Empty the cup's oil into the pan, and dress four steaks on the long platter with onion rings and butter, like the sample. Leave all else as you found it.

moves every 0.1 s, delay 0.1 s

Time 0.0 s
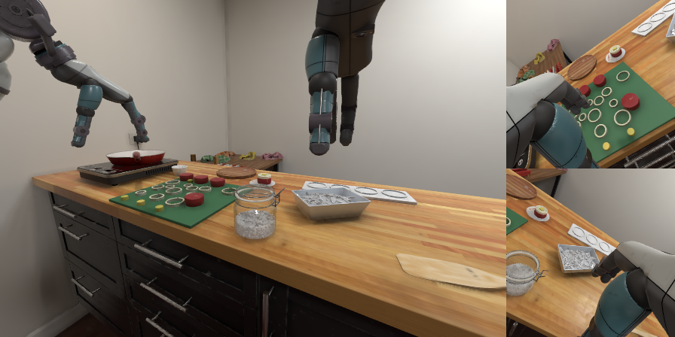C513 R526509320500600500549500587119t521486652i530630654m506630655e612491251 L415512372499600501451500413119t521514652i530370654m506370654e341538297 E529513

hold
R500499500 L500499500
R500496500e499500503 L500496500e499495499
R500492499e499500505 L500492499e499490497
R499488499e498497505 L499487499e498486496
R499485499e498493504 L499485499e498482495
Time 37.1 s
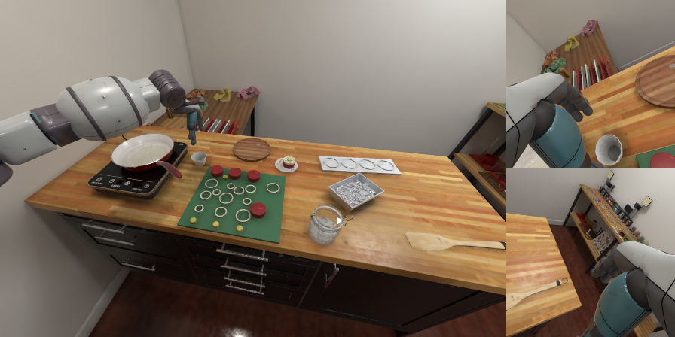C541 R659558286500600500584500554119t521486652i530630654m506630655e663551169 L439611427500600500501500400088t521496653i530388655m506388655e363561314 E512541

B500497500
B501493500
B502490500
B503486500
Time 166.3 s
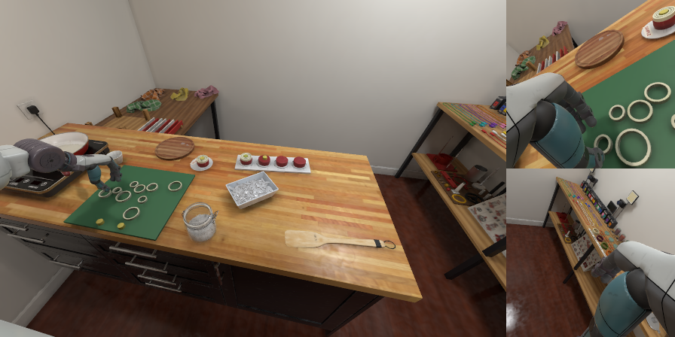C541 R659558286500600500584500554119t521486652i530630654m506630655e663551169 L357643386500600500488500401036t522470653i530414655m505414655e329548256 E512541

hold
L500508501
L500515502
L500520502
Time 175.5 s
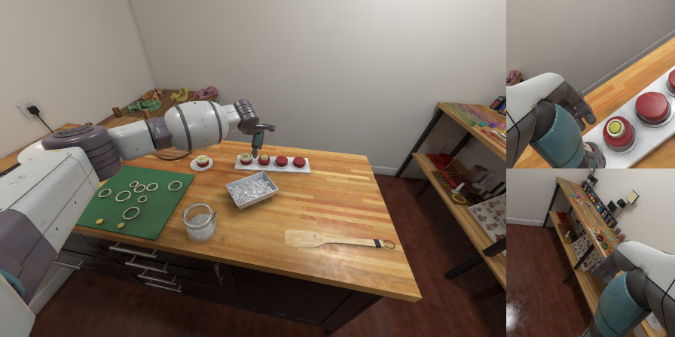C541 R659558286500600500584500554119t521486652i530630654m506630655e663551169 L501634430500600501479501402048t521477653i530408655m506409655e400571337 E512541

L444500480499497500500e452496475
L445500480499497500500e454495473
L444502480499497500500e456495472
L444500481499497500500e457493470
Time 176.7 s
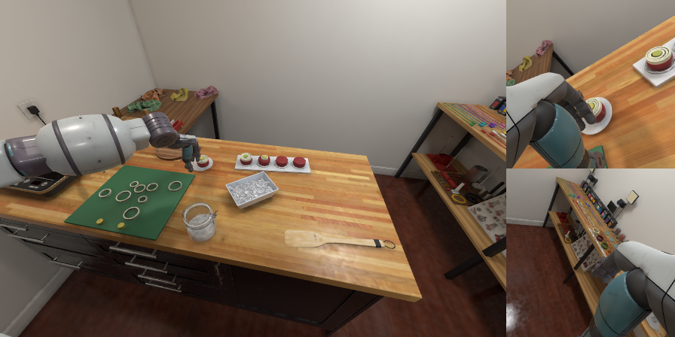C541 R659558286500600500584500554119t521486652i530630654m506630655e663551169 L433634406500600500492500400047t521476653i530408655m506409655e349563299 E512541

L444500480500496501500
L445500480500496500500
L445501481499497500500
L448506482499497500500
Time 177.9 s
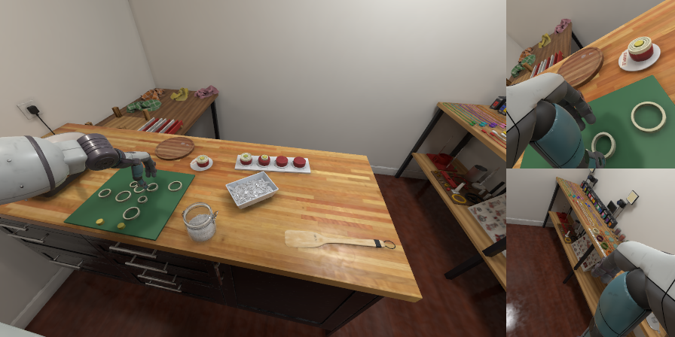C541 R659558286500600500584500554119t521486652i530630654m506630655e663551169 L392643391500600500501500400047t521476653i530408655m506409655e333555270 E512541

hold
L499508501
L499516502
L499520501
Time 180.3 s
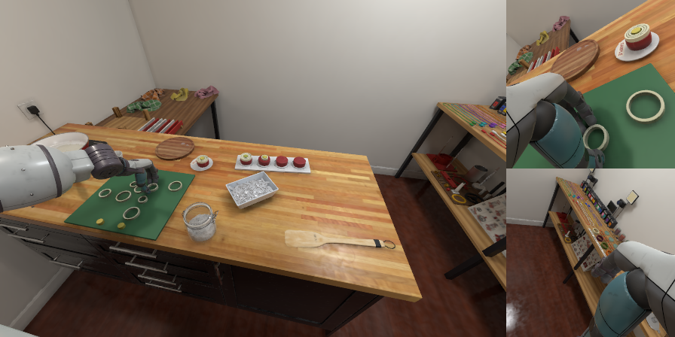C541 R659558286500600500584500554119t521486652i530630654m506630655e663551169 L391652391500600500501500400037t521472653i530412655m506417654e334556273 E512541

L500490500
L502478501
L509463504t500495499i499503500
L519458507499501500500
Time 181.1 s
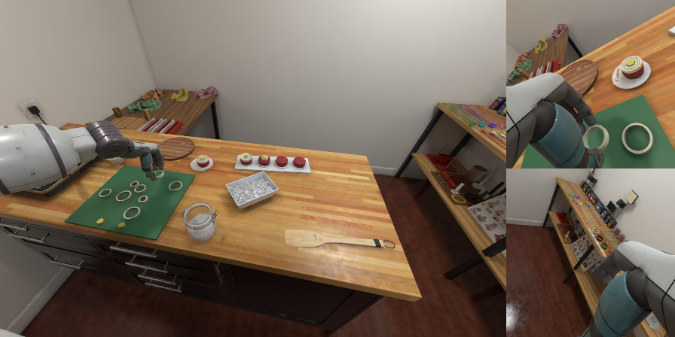C541 R659558286500600500584500554119t521486652i530630654m506630655e663551170 L404635396501600498498498400036t521471653i529412655m506418654e337556279 E512541

L556500521498504498500e525510542
L555500520498503498500e527509541
L556500520498503499500e530509541
L556499521498503499500e533510541
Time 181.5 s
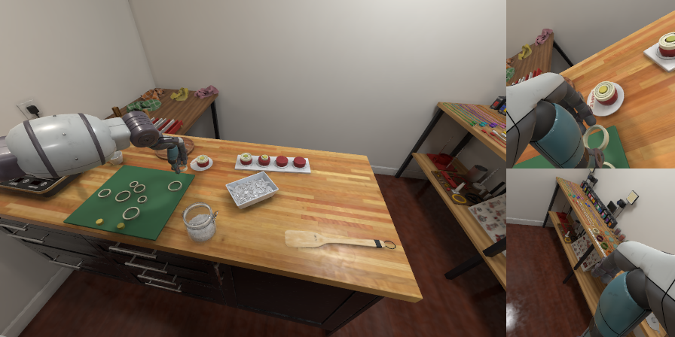C541 R659558286500600499584500554119t521486652i530630654m506630655e663551169 L429634405503600494493494400036t521471653i529412655m506418654e350561299 E512541

L556500521498503499500e534509539
L555501521497503498500e536509538
L555500521498504498500e538508536
L555500521498504499500e540507535
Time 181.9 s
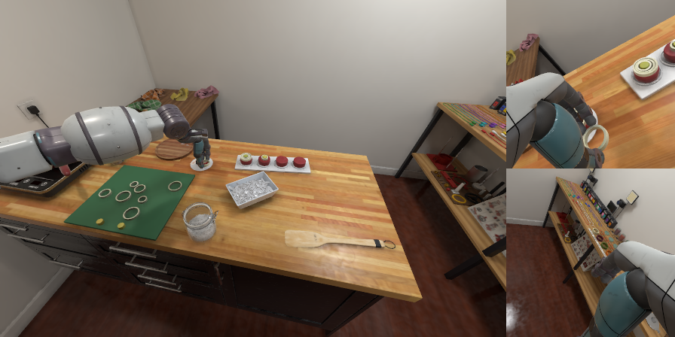C541 R659558286500600499584500554119t521486652i530630654m506630655e663551169 L449634412505599490489491401036t521471653i529412655m506418654e361564311 E512541

L555500520498503499500e542506534
L555500521498503498500e544506532
L555500521498503498500e545505530
L555499521498503499500
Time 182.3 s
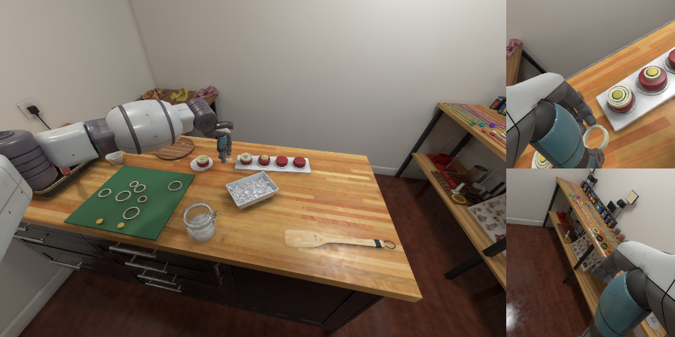C541 R659558286500600499584500554119t521486652i530630654m506630655e663551169 L471635421506599486484487402036t521471653i529412655m506418654e378567325 E512541

L555501520498503499500
L556499521498503498500
L555500520498503498500e553502522
L553502519499503499500e552501519
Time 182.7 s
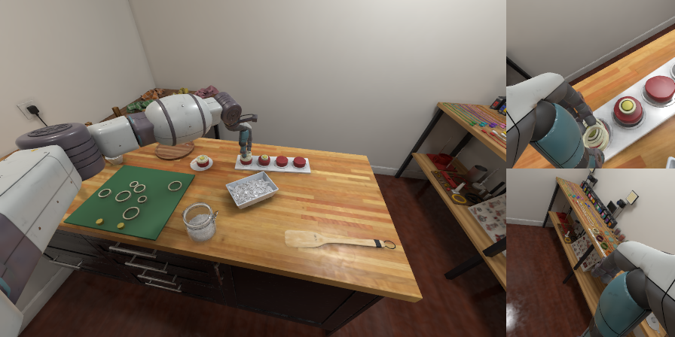C541 R659558286500600499584500554119t521486652i530630654m506630655e663551169 L496634430508598481479483404036t521471653i529412655m506418654e404569339 E512541

L540506515500502499500e542503513
L526514509500502499500e529507507
L511516505
L503514501
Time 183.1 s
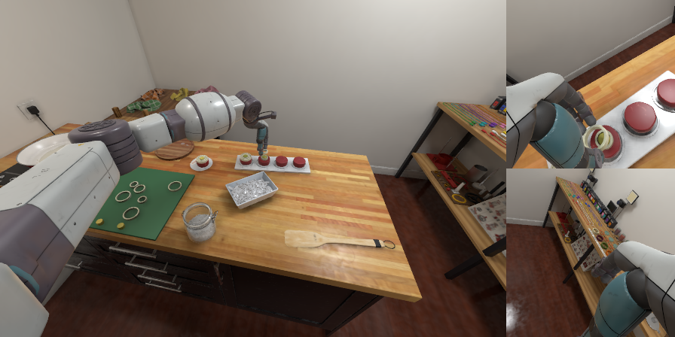C541 R659558286500600500584500554119t521486652i530630654m506630655e662551169 L510637435508598480476482405036t521471653i529412655m506418654e415570342 E512541

L499508500
hold
L500500500
hold
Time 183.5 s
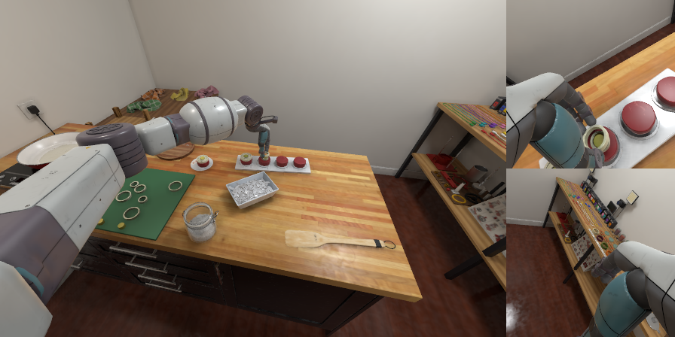C541 R659558286500600500584500554119t521486652i530630654m506630655e663551169 L512641436508598480475483405036t521471653i529412655m506418654e417572342 E512541

hold
Lt499496499i501504499
hold
L499501500
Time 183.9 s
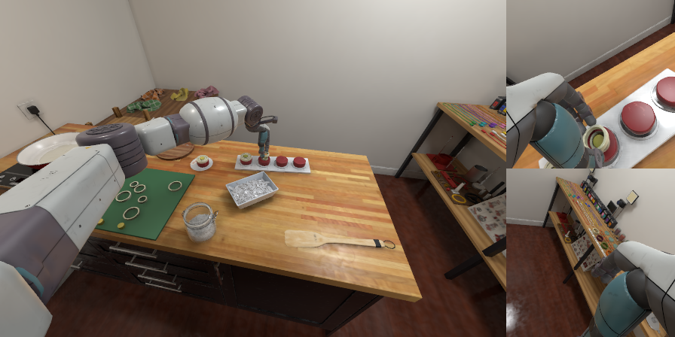C541 R659558286500600500584500554119t521486652i530630654m506630655e663551169 L512641436508598480475483405036t521471653i530413655m506418654e417572342 E512541

L499502501499500500500
L499503502
L500503501
L500503499
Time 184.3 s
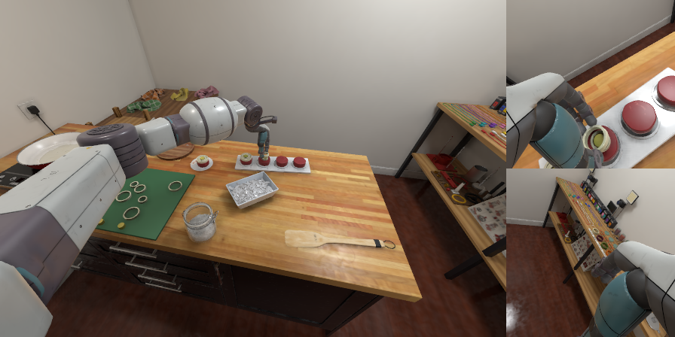C541 R659558286500600500584500554119t521486652i530630654m506630655e663551169 L511641436508597479475482405036t520472653i531413654m506418654e418572343 E512541

L500502498t502496500i499502500
L500501498
L502500498
L503501498501500500500
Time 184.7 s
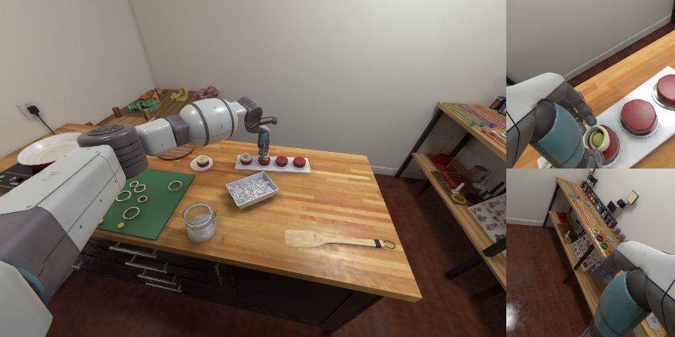C541 R659558286500600500584500554119t521486652i530630654m506630655e663551169 L511642436508598479475482405036t521471653i530413655m506418654e417573342 E512541

L502501498502500501500
L500502497504500502500
L500501497507500503500
L501502496509500503500
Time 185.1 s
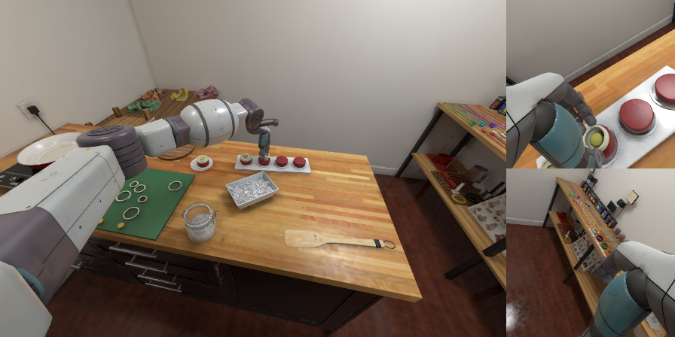C541 R659558286500600500584500554119t521486652i530630654m506630655e663551169 L512643435507598483476485404036t521471654i530413655m506418654e416573342 E512541

L501502497508500503500
L501502497507500503500
L501503497507500503500
L501503498506500503500
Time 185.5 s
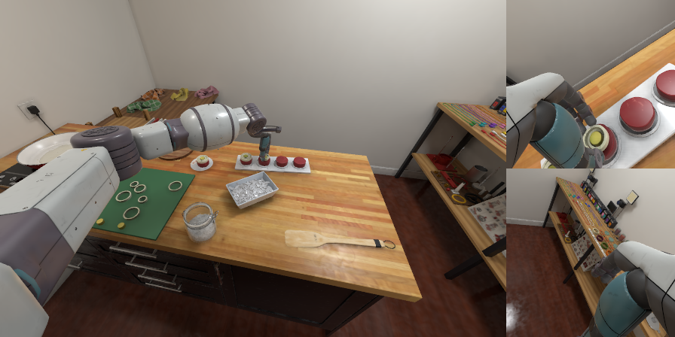C541 R659558286500600500584500554119t521486652i530630654m506630655e663551169 L512643434503600493476494403036t521471654i530413655m506418654e414573341 E512541

L500502500504500502500
L499501501
L499502501
L499501501
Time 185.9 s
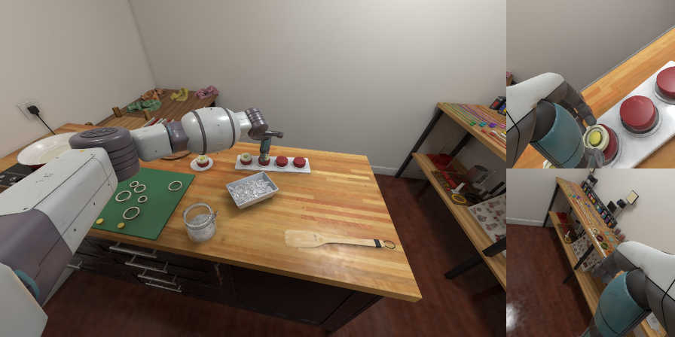C541 R659558286500600500584500554119t521486652i530630654m506630655e663551169 L512644434500600500476500403036t521471654i530413655m506418654e413574341 E512541

L500500501
hold
hold
hold
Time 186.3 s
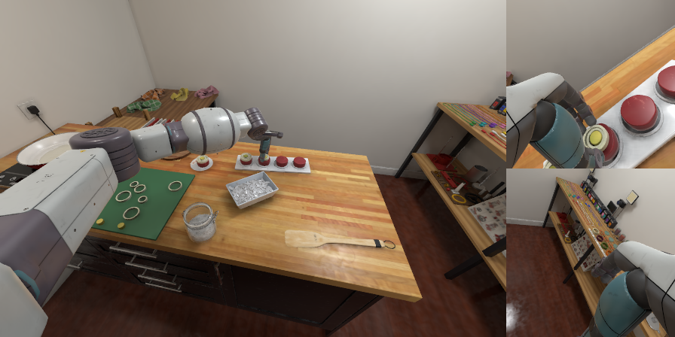C541 R659558286500600500584500554119t521486652i530630654m506630655e663551169 L512644434500600499476499403036t521471654i530413655m506418654e413574341 E512541

Lt500497500
L500501500t500499500i500501500
Lt500501500i500499500m500499500
hold
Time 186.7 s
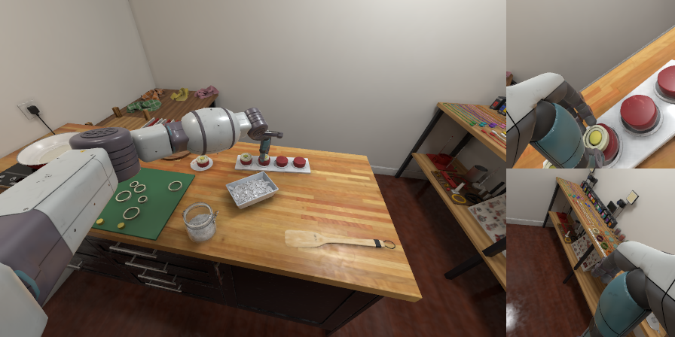C541 R659558286500600500584500554119t521486652i530630654m506630655e663551169 L512644434500600499476499403036t521472654i530413655m506418654e413574341 E512541

Lt500501500i500499500m500498500
L500497500t500501500i500499500
L499488500t500503500i500497500m500497500e497491501
L495478499501499500500t500506500i500494500m500491500e492486501
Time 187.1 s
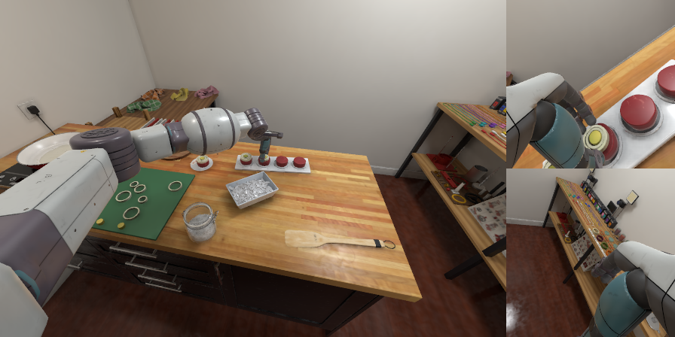C541 R659558286500600500584500554119t521486652i530630654m506630655e663551169 L512644434500600499476499403039t521473654i530411655m506417654e413574341 E512541

L481474493501497500500t501508500i500491500m500488500
L464479486500496500500m500489500
L450488481499495500500i500497500
L444495479499494500500e451494480
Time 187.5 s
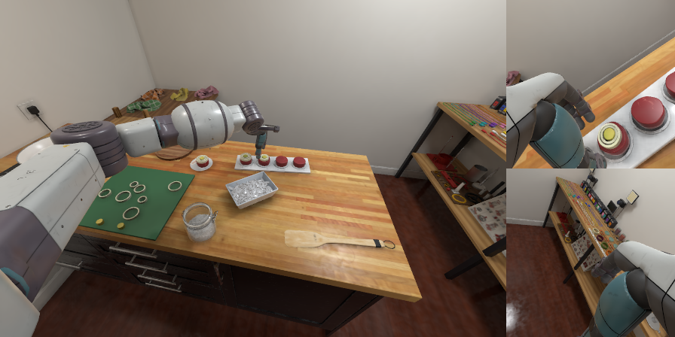C541 R659559286500600500584500554119t521486652i530630654m506630655e662551169 L505636432500600501479501402056t521480654i530403655m506405654e404569339 E512541

L443500479499493500500e451495477
L444500479499493500500e453495475
L445501478499493500500e454496473
L444500478500493500500e456495472
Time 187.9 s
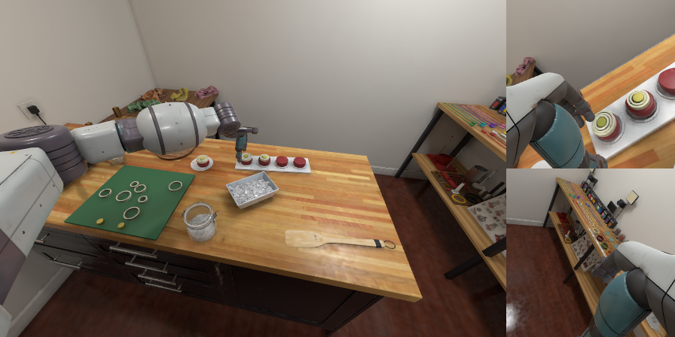C541 R659558286500600500584500554119t521486652i530630654m506630655e663551169 L483634423500600500488500401059t522481654i530402655m506403654e385567330 E512541

L444500479500493500500e458494470
L443500479499493500500e460494469
L444500479499493500500e462493467
L444502478499493501500e463493466
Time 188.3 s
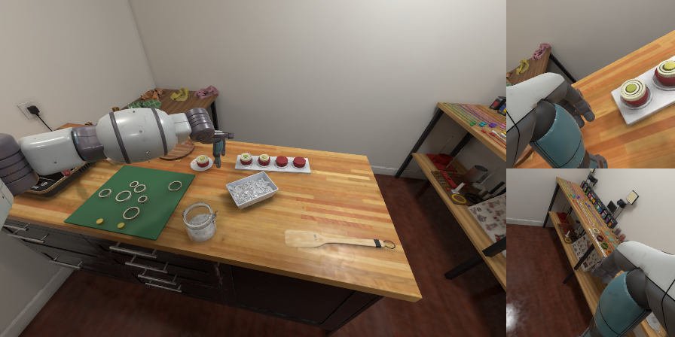C541 R659558286500600500584500554119t521486652i530630654m506630655e663551169 L460634414501600501498501400059t522482654i530402655m506403654e367565318 E512541

L445499479499493500500e465491465
L444500478499494500500e467491464
L444500479499494500500e468490462
L444500478500493501500e471490461
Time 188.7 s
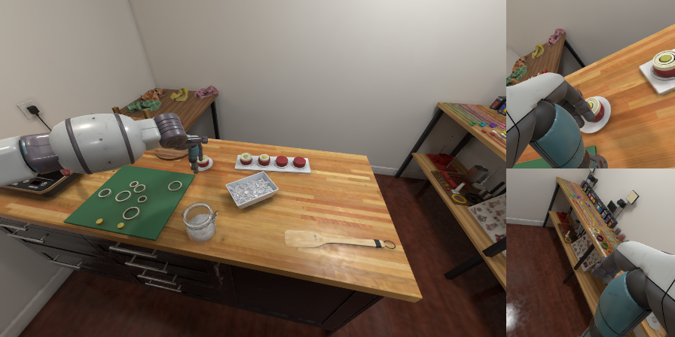C541 R659558286500600500584500554119t521486652i530630654m506630655e663551169 L437634405501600500508500400059t522482654i530402655m506403654e353562303 E512541

L444501478500493500500e473491460
L444500479500493500500e475489460
L444501479499493500500e477488461
L445500479499493500500
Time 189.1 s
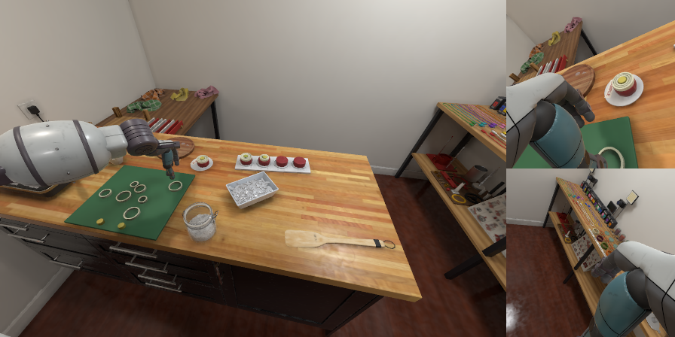C541 R659558286500600500584500554119t521486652i530630654m506630655e663551169 L415635397501600501517501401059t522482654i530402655m506403654e341558287 E512541

L444500478499494500500
L443500478500494501500
L444499478500493501500
L445501478500493500500
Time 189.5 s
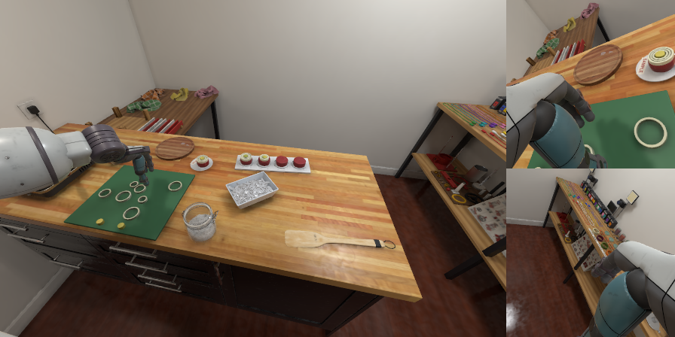C541 R659558286500600500584500554119t521486652i530630654m506630655e663551169 L389634387500600500527500404059t522482654i530402655m506403654e332551266 E512541

L448506480500493500500
L453513482500494500500
L469520488
L485522495
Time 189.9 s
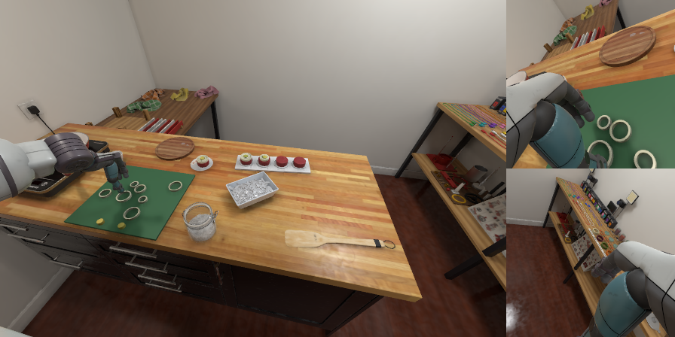C541 R659558286500600500584500554119t521486652i530630654m506630655e663551169 L371637380500600500535500406059t522482654i530402655m506403654e329548257 E512541

L497516500
hold
L501500500500499500500
hold
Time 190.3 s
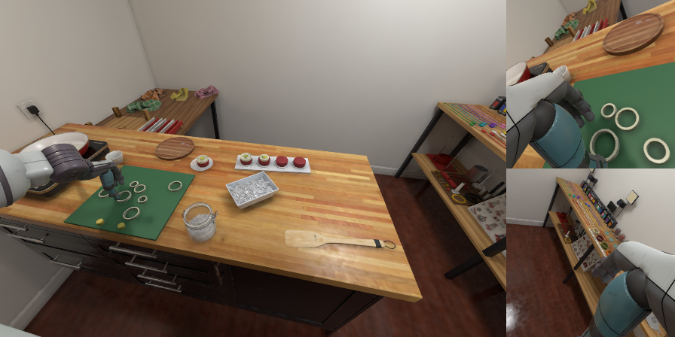C541 R659558286500600500584500554119t521486652i530630654m506630655e663551169 L367643378500600500536500407059t522482654i530402655m506403654e329548255 E512541

hold
L500508500
L500516501
L500521501
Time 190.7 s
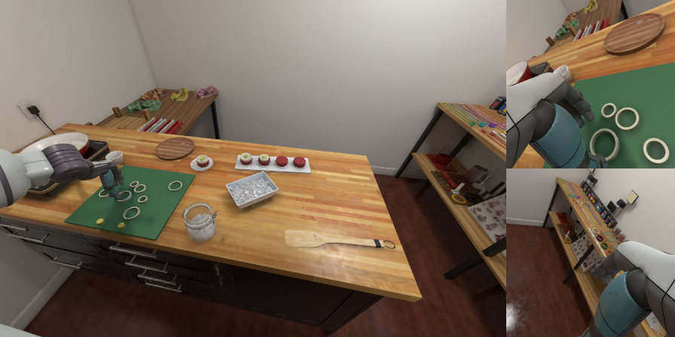C541 R659558286500600500584500554119t521486652i530630654m506630655e663551169 L367644378501600500536500407059t522482654i530402655m506403654e329548256 E512541

L499518501
L500513500
L500509499
hold
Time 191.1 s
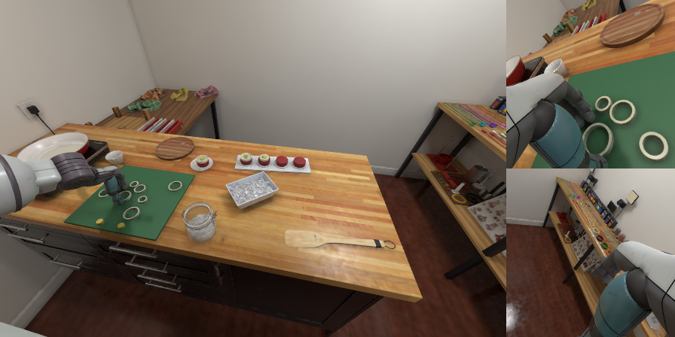C541 R659558286500600500584500554119t521486652i530630654m506630655e663551169 L367651378501600500536500407059t522482654i530402655m506403654e329550258 E512541

hold
hold
hold
Li500501499
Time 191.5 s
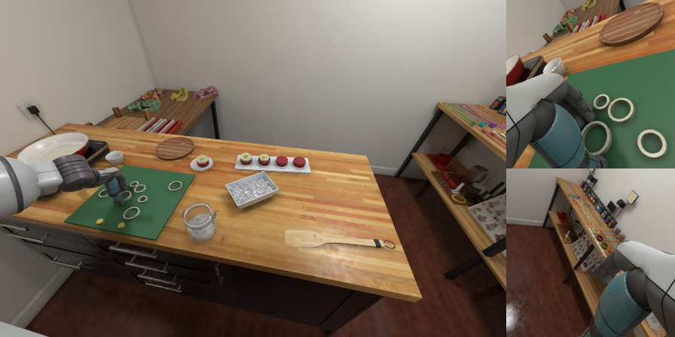C541 R659558286500600500584500554119t521486652i530630654m506630655e663551169 L367652378501600500536500407059t522482654i530402655m506403654e329550259 E512541

Lt500496499i500502499m500502500
Lt500493500i500505500m500505500
L500501501500500501500t500495499
Lt500496500i500504500m500505500
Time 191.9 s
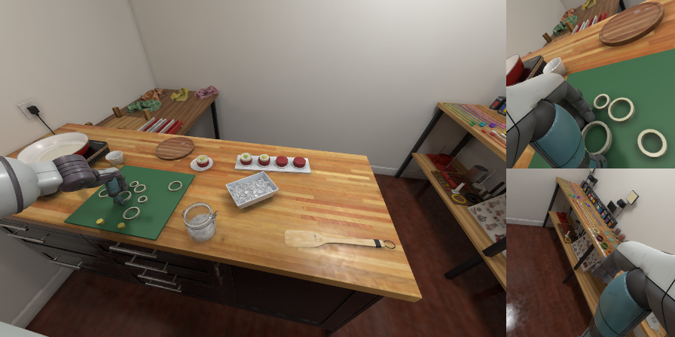C541 R659558286500600500584500554119t521486652i530630654m506630655e663551169 L367652378501600500536500407054t522479653i530404654m506404654e329550259 E512541

L500501500t500501500i500499500m500505500
Lm500505500
Lm500505500
Lt500497500i500502500m500499500
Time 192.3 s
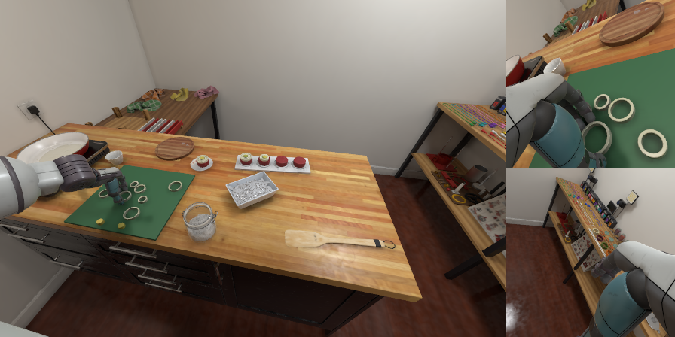C541 R659558286500600500584500554119t521486652i530630654m506630655e663551169 L367652378500600500536500407050t522478653i530405655m506411655e329550259 E512541

Lt500494500i500503500m500499500
hold
Lt500495499i500503499m500502499
Lt500495499i500504499m500503499
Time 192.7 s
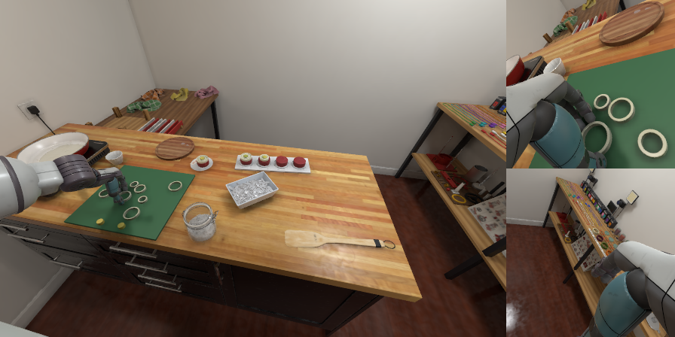C541 R659558286500600500584500554119t521486652i530630654m506630655e663551169 L367652378500600500536500407049t522477654i530406655m506410655e329550259 E512541

L500495501
L500484501
L505469503501501500500
L514458505500502499500
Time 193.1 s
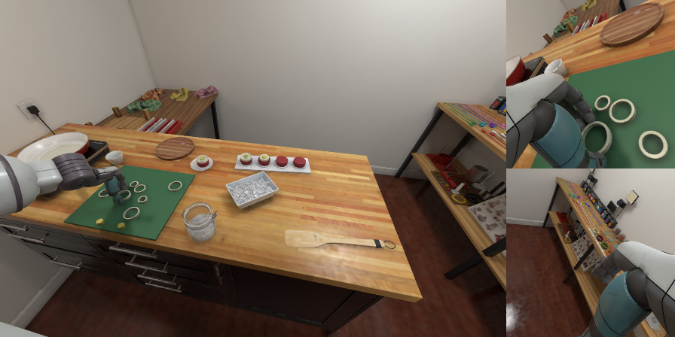C541 R659558286500600500584500554119t521486652i530630654m506630655e663551169 L367650378500600500536500407048t522477653i530407654m506411654e329549258 E512541

L528461510499503499500
L543474517498505499500
L553490522498506499500
L555497525498507499500e513513540
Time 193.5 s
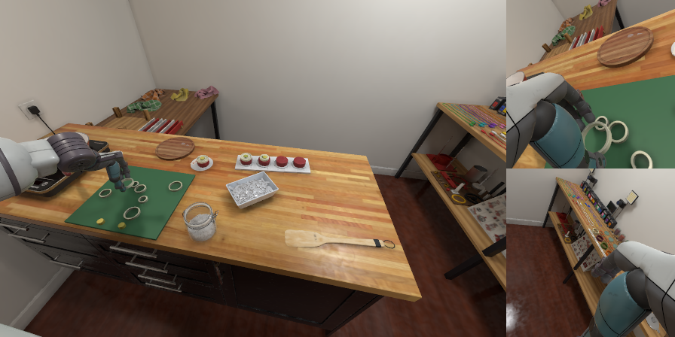C541 R659558286500600500584500554119t521486652i530630654m506630655e663551170 L380635383501600499531499405048t521477653i530407654m506411654e331551265 E512541

L555500524498507499500
L557499524498507498500
L559498523498507498500
L556500522498507498500
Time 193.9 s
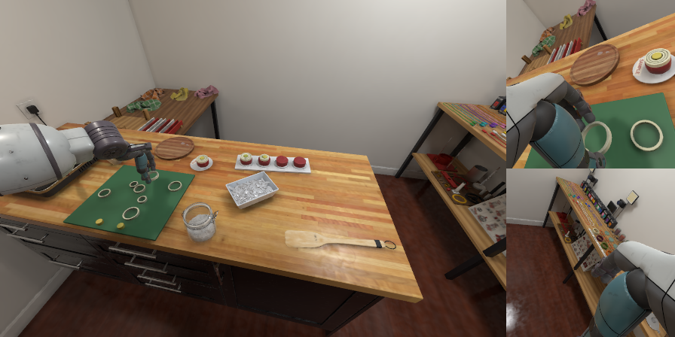C541 R659558286500600499584500554119t521486652i530630654m506630655e663551169 L400634391502600497523496403048t521477653i530407654m506411654e336554276 E512541

L556500522499507498500
L556501523499507498500
L555501522499507499500e529508541
L556500523499507499500
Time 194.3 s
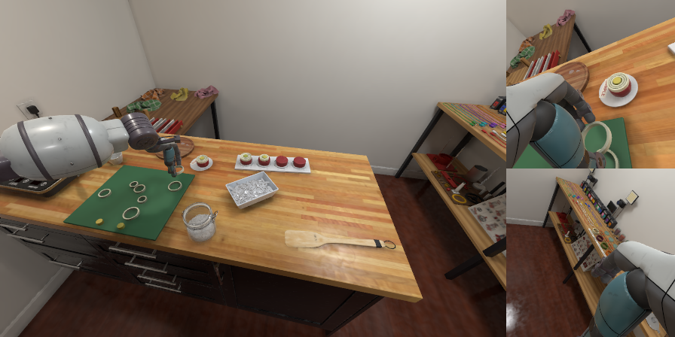C541 R659558286500600500584500554119t521486652i530630654m506630655e663551169 L422634400504600494514493401048t521477653i530407654m506411654e345559293 E512541

L556499523499506498500
L556501522498506498500
L555500522498507498500e536507537
L556499522499507499500e538504536
